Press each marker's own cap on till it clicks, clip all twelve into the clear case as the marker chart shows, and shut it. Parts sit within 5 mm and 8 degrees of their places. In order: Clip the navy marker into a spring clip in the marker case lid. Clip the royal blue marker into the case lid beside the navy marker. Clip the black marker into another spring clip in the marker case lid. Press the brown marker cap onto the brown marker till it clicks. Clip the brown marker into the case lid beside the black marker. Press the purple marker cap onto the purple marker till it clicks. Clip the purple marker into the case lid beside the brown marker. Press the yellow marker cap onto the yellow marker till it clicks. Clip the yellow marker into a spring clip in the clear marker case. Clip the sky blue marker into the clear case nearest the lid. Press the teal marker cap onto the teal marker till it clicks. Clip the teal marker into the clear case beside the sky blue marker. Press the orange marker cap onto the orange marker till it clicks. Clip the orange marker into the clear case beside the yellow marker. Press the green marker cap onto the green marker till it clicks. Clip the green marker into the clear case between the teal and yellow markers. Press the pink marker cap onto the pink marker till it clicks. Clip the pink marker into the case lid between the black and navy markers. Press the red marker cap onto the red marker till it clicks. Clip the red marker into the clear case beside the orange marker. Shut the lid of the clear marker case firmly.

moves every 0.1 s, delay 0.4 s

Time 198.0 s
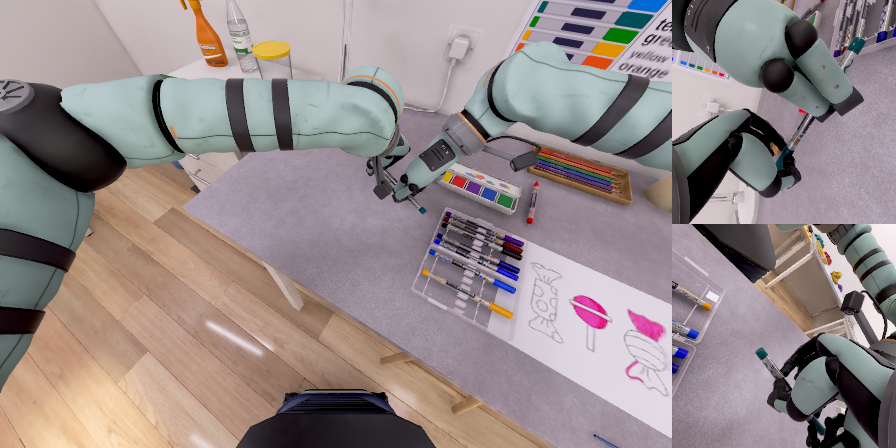C557 R531580317489598519413500451000t515529590i515547591m505537556e608535273 L521579335481594529417501444001t515471590i515452592m505463556e438532292 E500533

R498498501500498500500t502518489i503483487 L501499496501497500500t504481489i504518486
R498498502500497500500t502520487i504481485 L501498495501497499500t505480487i505520484
R497498502t502522486i505479483 L501498495500497499500t506478486i505522482
R497498502501498500500t502522485i505479482 L501499495500496500500
L502499495501493499500
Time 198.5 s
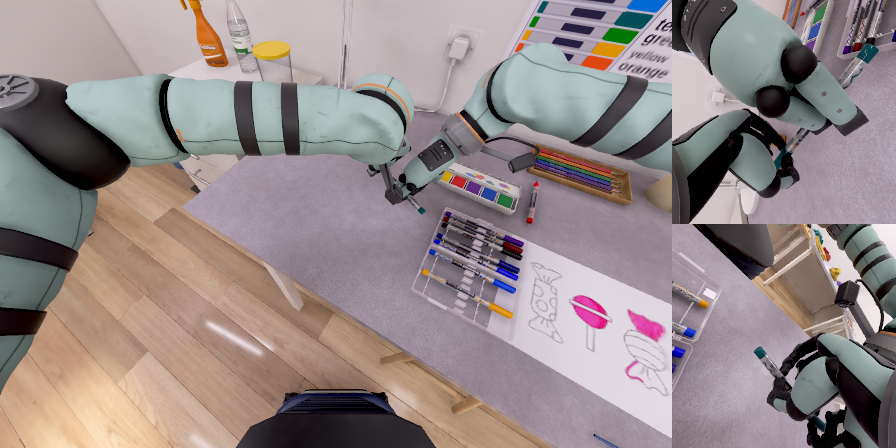C557 R531580317489597520412500452000t515530590i517546591m505537553e608535273 L522579334479593529423503437000t514470590i515452592m505462553e440531292 E500533

L502498496501492498500
L501498496501495499500
L501499496500500500500
R497498501500502500500 L501499496499508501500
R498498501500503500500 L501499496499513502500
